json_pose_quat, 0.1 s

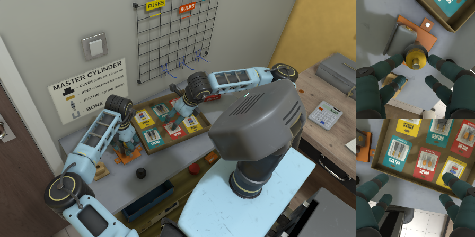R 421 -212 157, 29 2 -96, 6 -100 0, 78, tips 18 -47 131, 19 47 131, -19 47 131, -19 -47 131. L 496 -3 88, 0 0 -100, -93 -36 0, 34, tips 19 25 131, 19 -26 131, -19 -24 131, -19 23 131. Base. Camera 6 301 933, 41 -50 -76, -71 -70 8
{"right": {"position": [0.421, -0.212, 0.157], "rotation": [0.003, -0.988, -0.029, -0.149], "gripper": 0.078, "thumb": [0.018, -0.047, 0.131], "index": [0.019, 0.047, 0.131], "middle": [-0.019, 0.047, 0.131], "ring": [-0.019, -0.047, 0.131]}, "left": {"position": [0.496, -0.003, 0.088], "rotation": [0.002, 0.824, -0.566, -0.001], "gripper": 0.034, "thumb": [0.019, 0.025, 0.131], "index": [0.019, -0.026, 0.131], "middle": [-0.019, -0.024, 0.131], "ring": [-0.019, 0.023, 0.131]}, "base": [0.000, 0.000, 0.000]}

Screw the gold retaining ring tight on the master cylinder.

{"right": {"thumb": [0.018, -0.048, 0.131]}, "left": {"position": [0.486, -0.011, 0.089], "rotation": [0.002, 0.962, -0.272, -0.001], "index": [0.019, -0.025, 0.131], "ring": [-0.019, 0.024, 0.131]}}
